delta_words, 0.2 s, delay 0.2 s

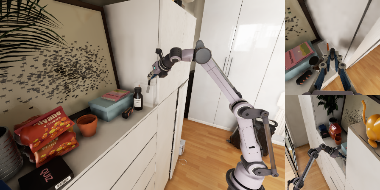R 50 182 733, -37 57 74, 92 8 40, 11. Camera 375, 0 37 93, 100 0 0

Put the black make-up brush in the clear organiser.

R left 1 down 37 away 11 tipnear 3 cw 2 tipright 4 close 11
